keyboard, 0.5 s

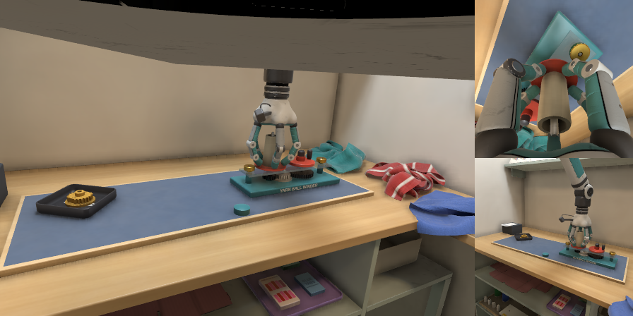R 95 202 722, 0 100 0, -18 0 98, 50, tips 0 -33 147, 32 -10 147, 19 27 146, -19 27 147, -31 -10 147. Camera 289, 1 27 96, 100 -5 0

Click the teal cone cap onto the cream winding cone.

> r31 z17 thumb 0 -9 0 index 8 -2 0 middle 3 6 0 ring -4 5 0 little -7 -3 0
